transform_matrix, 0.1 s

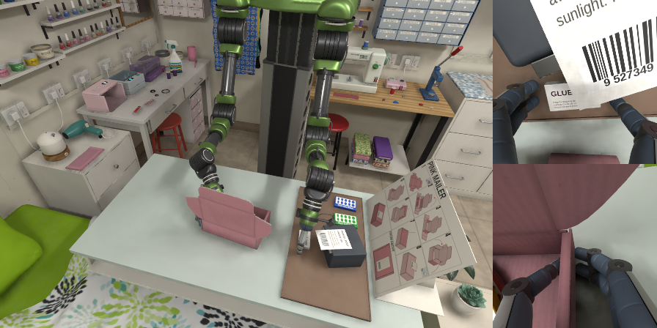R 741 2 332, 71 9 -70, 13 -99 0, 6, tips 0 -16 144, 12 7 147, -12 7 145. L 646 355 334, 0 0 -100, 100 4 0, 95, tips 0 56 146, 12 -56 147, -12 -56 147. Base. Camera 1283 421 1156, -70 -33 -63, -43 90 2
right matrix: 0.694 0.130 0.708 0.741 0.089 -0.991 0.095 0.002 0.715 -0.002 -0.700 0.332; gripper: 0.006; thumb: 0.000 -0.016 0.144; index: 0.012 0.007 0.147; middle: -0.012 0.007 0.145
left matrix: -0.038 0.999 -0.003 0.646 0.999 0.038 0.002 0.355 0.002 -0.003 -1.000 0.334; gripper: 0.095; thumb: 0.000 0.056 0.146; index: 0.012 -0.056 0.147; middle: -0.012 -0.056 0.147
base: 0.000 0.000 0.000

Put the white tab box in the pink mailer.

right matrix: 0.696 0.132 0.706 0.741 0.091 -0.991 0.095 0.002 0.712 -0.002 -0.702 0.331; gripper: 0.000; thumb: 0.000 -0.012 0.142; index: 0.012 0.000 0.144; middle: -0.012 0.006 0.145
left matrix: -0.038 0.999 0.001 0.646 0.999 0.038 0.001 0.355 0.001 0.001 -1.000 0.332; gripper: 0.085; thumb: 0.000 0.051 0.146; index: 0.012 -0.051 0.147; middle: -0.012 -0.051 0.147
